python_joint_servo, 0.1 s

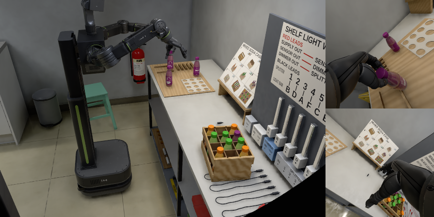R joints 153 72 -127 89 98 -78 14, 500 -442 1252, 0 0 -100, 100 -1 0, 81, tips 13 -10 103, 18 89 104, 3 90 105, -11 90 102, -24 88 86. L joints 89 50 -93 80 68 -55 38, 656 293 1001, 0 0 -100, -100 0 0, 24, tips 13 -19 104, 20 -55 105, 5 -56 105, -8 -34 48, -18 -35 43. Torso joints 743. Base. Camera 127 -1840 1806, 18 83 -52, 98 -21 -1
right.servo_j([2.678, 1.252, -2.217, 1.551, 1.715, -1.370, 0.247])
right.gripper.move(0.081)
right.move_thumb(0.013, -0.010, 0.103)
right.move_index(0.018, 0.089, 0.104)
right.move_middle(0.003, 0.090, 0.105)
right.move_ring(-0.011, 0.090, 0.102)
right.move_little(-0.024, 0.088, 0.086)
left.servo_j([1.561, 0.872, -1.631, 1.400, 1.191, -0.958, 0.665])
left.gripper.move(0.024)
left.move_thumb(0.013, -0.019, 0.104)
left.move_index(0.020, -0.055, 0.105)
left.move_middle(0.005, -0.056, 0.105)
left.move_ring(-0.008, -0.034, 0.048)
left.move_little(-0.018, -0.035, 0.043)
torso.move(0.743)
base.move(0.000, 0.000, 0.000)

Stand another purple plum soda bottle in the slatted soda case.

right.servo_j([2.682, 1.249, -2.221, 1.549, 1.718, -1.370, 0.245])
left.servo_j([1.677, 0.864, -1.622, 1.390, 1.276, -1.060, 0.614])
left.gripper.move(0.009)
left.move_thumb(0.014, -0.033, 0.101)
left.move_index(0.019, -0.047, 0.103)
left.move_middle(0.005, -0.049, 0.103)
torso.move(0.742)
